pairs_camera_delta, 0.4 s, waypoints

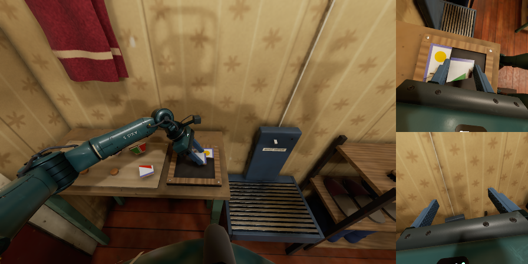R 458 -110 171, 22 -57 79, 97 7 -22, 110. L 8 91 589, 60 66 46, -8 62 -78, 52. Base. Head 6 40. Camera 1291, 0 -77 -64

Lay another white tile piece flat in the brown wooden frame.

R: position x=+0 y=+0 z=+0 | L: position x=+32 y=+10 z=+9 rotation rx=+1.8 ry=+2.2 rz=+1.3 grip=-6 | base forward=+0 left=+0 turn_left=+0.0 | head pan=-0.1 tilt=+0.0
